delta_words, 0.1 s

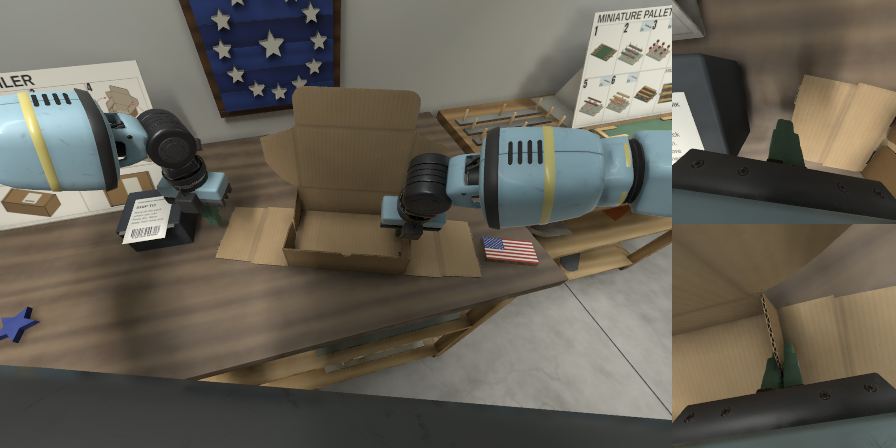R 143 489 355, 3 96 29, 100 0 -9, 2. L -262 468 372, 0 100 3, 100 0 -8, 0. Base. Head 4 53. Camera 511, 0 79 61, 100 0 0

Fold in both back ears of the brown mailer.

R right 1 down 12 near 1 tipnear 2 close 2 L down 1 away 2 tipaway 0 B500500500 E501500
